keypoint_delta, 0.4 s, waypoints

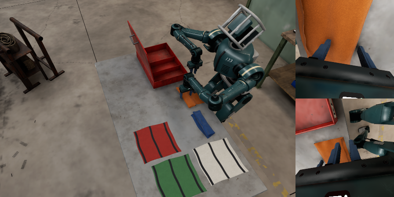R 334 1204 1219, 0 100 0, 94 0 34, 24. L 268 1299 1061, 1 100 0, -94 1 -33, 73. Base. Camera 1319, -2 78 62, 100 3 0

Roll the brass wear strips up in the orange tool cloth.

L500505500500500500500500500 B500500500
